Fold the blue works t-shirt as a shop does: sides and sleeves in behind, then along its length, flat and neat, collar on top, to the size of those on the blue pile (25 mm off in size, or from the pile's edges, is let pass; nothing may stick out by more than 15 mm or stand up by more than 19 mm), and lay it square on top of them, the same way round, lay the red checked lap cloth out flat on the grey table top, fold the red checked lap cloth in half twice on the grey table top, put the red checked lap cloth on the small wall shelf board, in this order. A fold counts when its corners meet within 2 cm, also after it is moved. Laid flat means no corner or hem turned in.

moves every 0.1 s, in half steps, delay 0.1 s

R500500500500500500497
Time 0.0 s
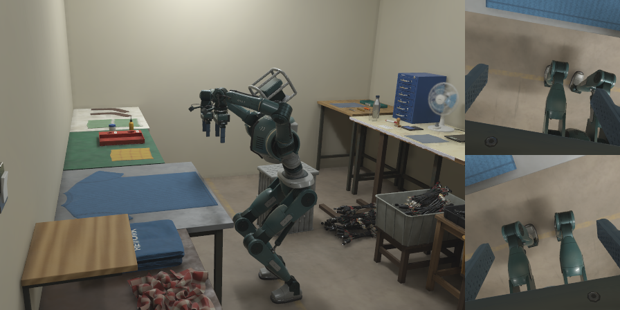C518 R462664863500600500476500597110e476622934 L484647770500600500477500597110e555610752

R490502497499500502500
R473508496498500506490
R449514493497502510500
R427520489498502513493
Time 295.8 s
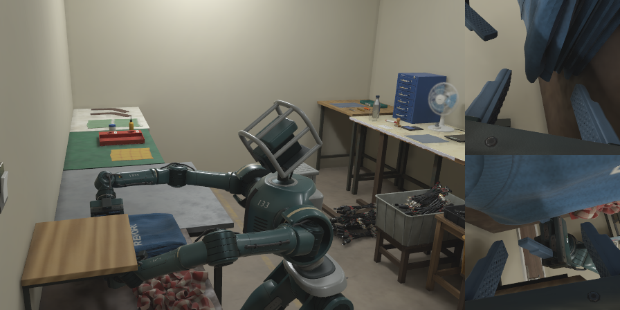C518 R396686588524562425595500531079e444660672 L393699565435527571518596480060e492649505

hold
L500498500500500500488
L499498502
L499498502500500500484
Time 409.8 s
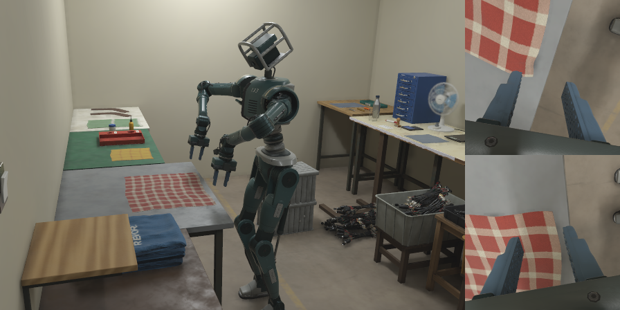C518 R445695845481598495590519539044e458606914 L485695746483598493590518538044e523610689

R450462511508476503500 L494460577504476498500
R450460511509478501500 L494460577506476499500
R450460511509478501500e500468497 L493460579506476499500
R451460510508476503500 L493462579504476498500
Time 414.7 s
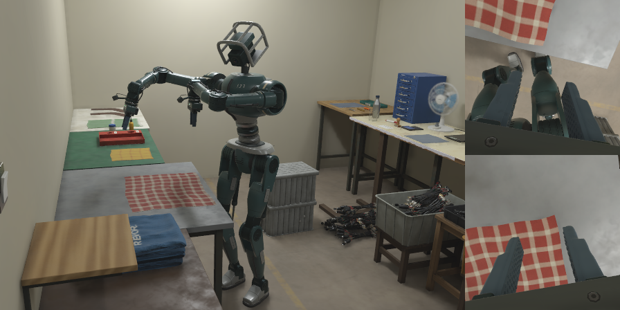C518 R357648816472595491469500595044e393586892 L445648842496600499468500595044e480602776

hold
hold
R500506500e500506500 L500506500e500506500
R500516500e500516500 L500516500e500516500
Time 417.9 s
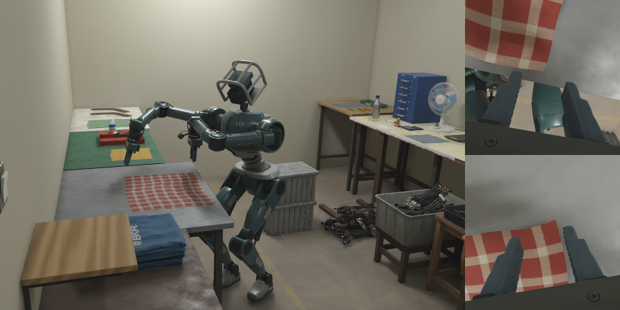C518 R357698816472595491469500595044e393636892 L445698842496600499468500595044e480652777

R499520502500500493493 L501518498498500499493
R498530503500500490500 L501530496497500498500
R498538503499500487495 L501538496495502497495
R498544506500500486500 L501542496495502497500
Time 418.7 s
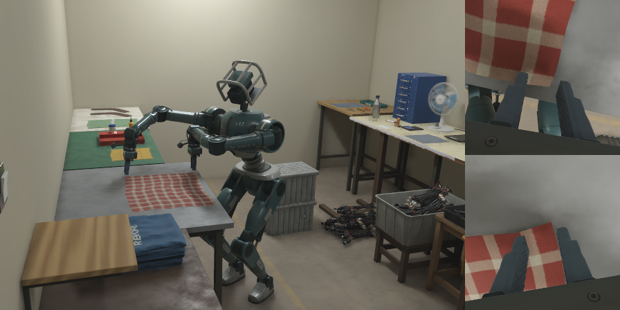C518 R356713817487599491469505595032e392644890 L445713840499600494469505595032e480659777

R500522500500500500497 L502522501500500500497
R500510500500500500497 L500512500500500500497
hold
hold
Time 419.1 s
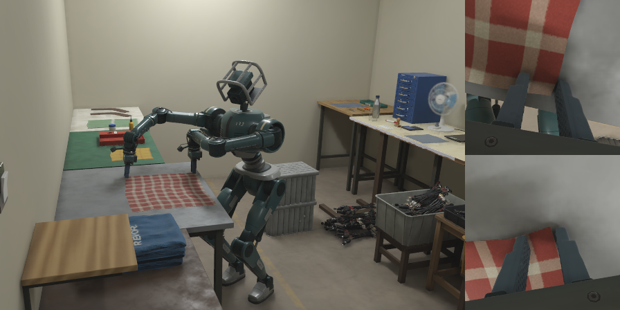C518 R356716817488599491469505595029e392645889 L445716840499600494469505595029e481660777

R500500500
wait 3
R500502500 L500502500
R500504500 L500504500
R500506500 L500504500
R498506499 L500504500
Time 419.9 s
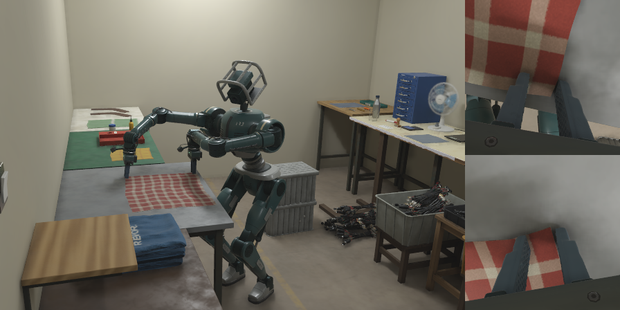C518 R356717817488599491469505595029e392645889 L445717840499600494469505595029e481660777

L500504500
R498506499 L500504500
L500506500
hold
R500504500 L500504500
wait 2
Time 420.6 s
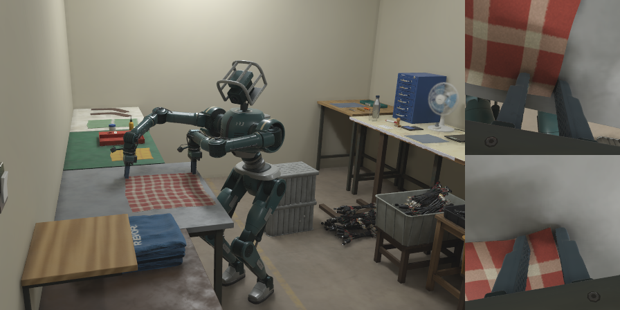C518 R356717817487599491469505595029e392645889 L445717840499600495469505595029e481661777

R498506499
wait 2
R500506497500500500496 L501504498500500500496
R500504497500500500493 L500504497500500500492
R502504494 L501504496
R501504496498500499495 L502504494498500499496
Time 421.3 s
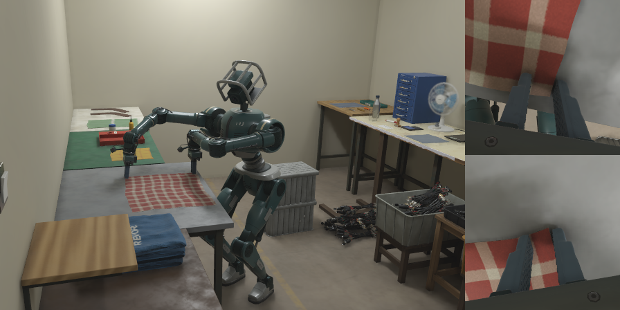C518 R356717817487599491469504595022e392645888 L445717840499600495469504595021e481661777

R501504496 L502504494
R500504497500500500497 L502504494498500499495
R501504496 L502504494
R500504497500500500496 L502502494500500500496
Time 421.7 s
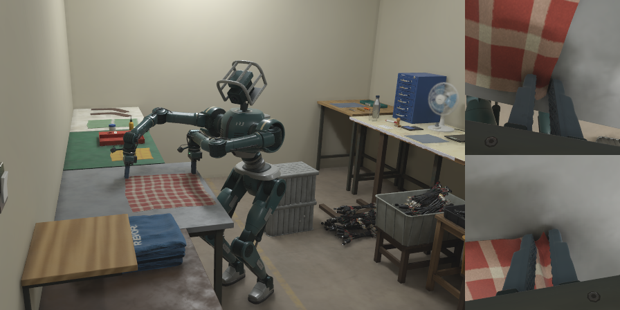C518 R356717816488599491469505595015e392645888 L445717839499600494469505595014e481661776

R500504497
R500504497500500500497 L502504497500500500497
R500504497 L502504497
R500504497502500501497 L501502496500500500497
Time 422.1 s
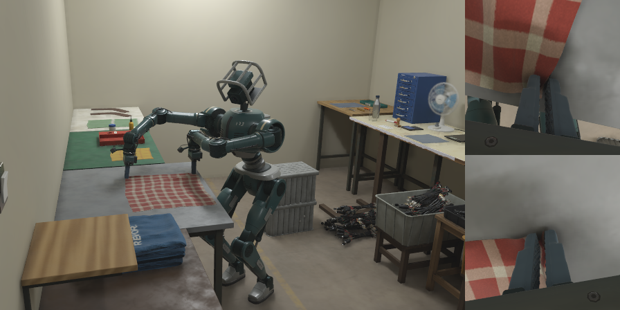C518 R357717815488599490469505595007e392645887 L446717838498600495469505595007e481661775

R501504496 L501502496
L502504497500500500505
L502504497
hold
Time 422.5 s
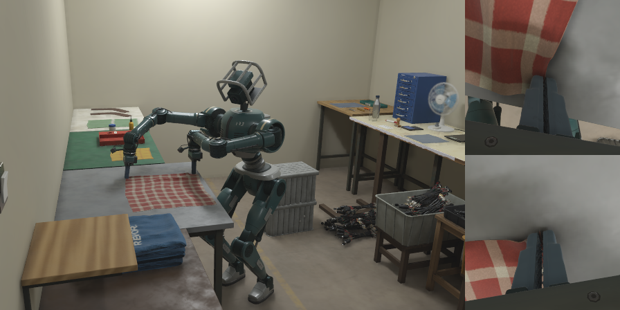C518 R357716815488599491469505595004e392645887 L446717838498600495469505595004e482661775

R498504499500500500490
L500504500500500497495
hold
hold
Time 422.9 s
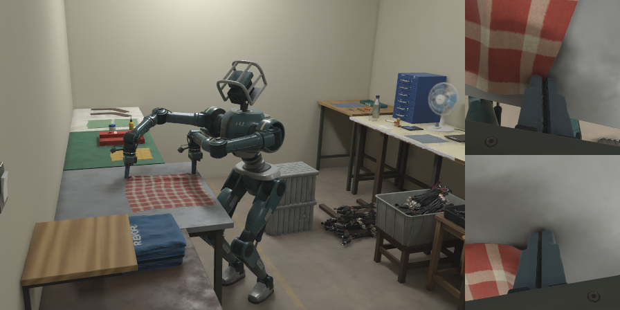C518 R357716815488599491469505595002e392645886 L446717837499600494469505595002e482661775

hold
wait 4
R501496498 L501494498
R502484497 L502482497502502501500
R505466493502500501500 L503466495
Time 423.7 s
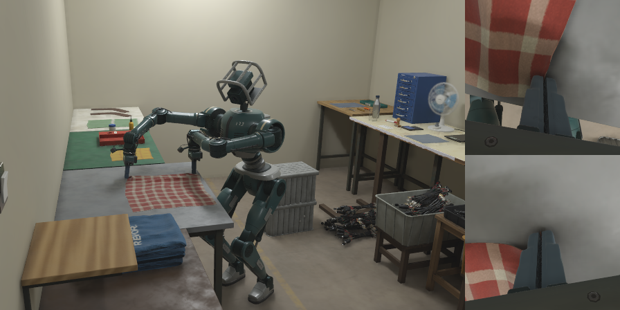C518 R357716814488599491469505595002e392645886 L446716837499600494469505595001e482660775

R506454492 L506454492502500501500
R506452487502500501500 L506452487503500502500
R507456483503500502500 L508454481
R508456479 L509456477
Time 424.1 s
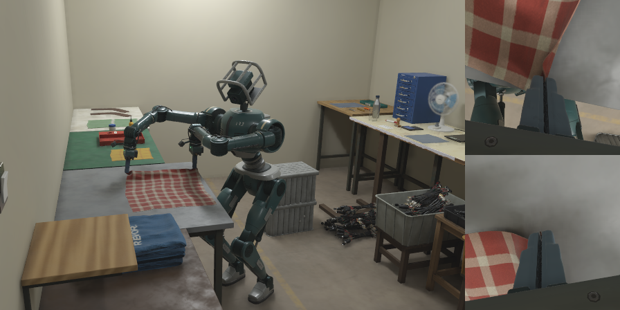C518 R358706812487599492469503595002e392642886 L447706835497600496470503595001e483657772

R510458475 L511458474503500500500
R513458475503500500500 L512458472
R513460475e504490481 L512460472e516476474
R510458475502500501500e507478473 L511460471e517460473
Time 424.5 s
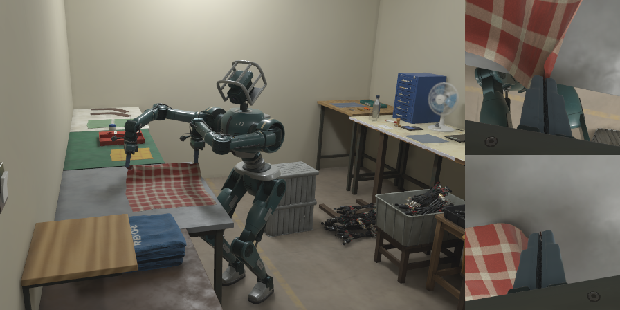C518 R361696806486599494469501595002e393637880 L450696828497600498470501595001e487651765

R509462477e510472473 L510460475502500501500e520452475
R508468481502500501500 L509468480e518470478
R506478487 L506478485501500498500e512482486
R502490494 L503490492e505492496
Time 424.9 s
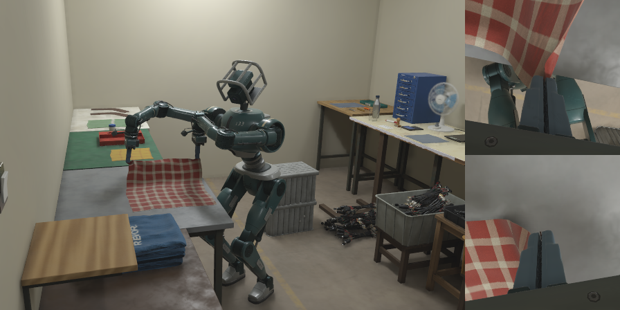C518 R363689802486599495469500595002e395633875 L452688824497600499470500595001e491644761

hold
hold
hold
hold
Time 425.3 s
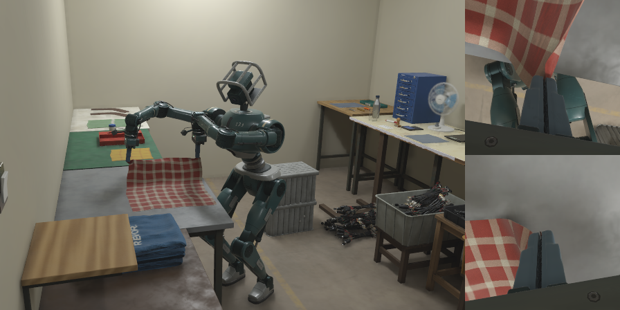C518 R363688802486599495469500595002e395633875 L452688823497600499470500595001e491644760

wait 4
B501502500
B504507501
R501500498 B508512501
L501500498502500501500 B511516501
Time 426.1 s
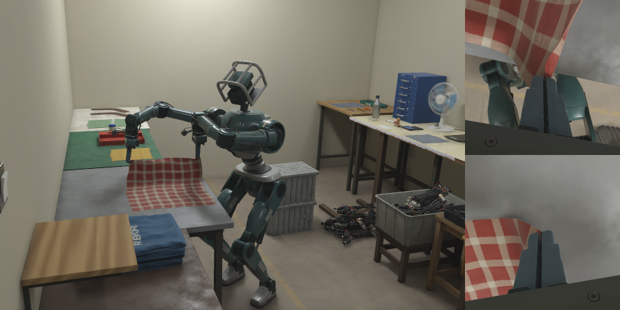C518 R363688800486599495469501595002e395633874 L453688822497600499470500595001e491644759

B513521502
B516525503
B518528503
B520531503
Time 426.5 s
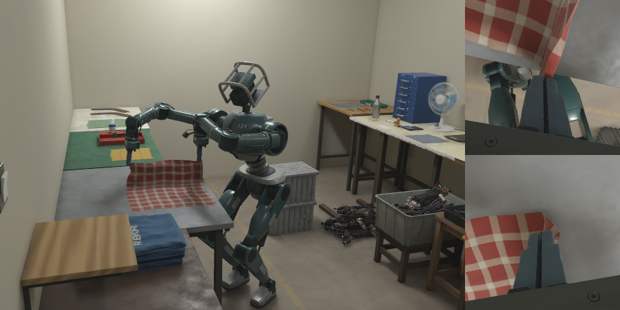C518 R366688787486599495468500595002e398633863 L456688810497600499469500595001e494644749

B522534503
B523535503
B524536503
B524537503
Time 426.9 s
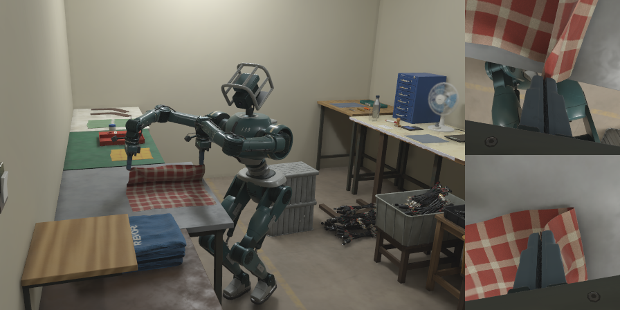C518 R371688769486599495467500594002e401633845 L460688792497600499468500595001e499644732

B523537504
B523536504
B522535503
B521532503
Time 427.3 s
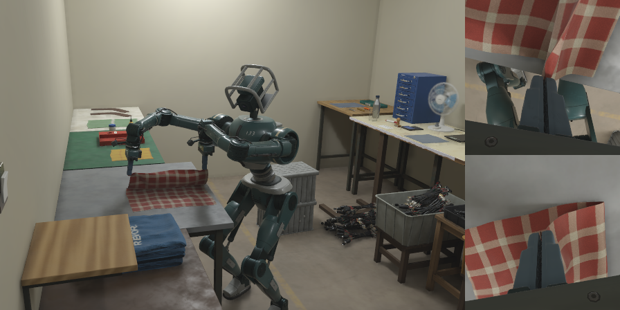C518 R376688749486599495466500594002e406633825 L465688773497600499467500594001e505644713

B519529503
B517526502
B514522502
B512518502
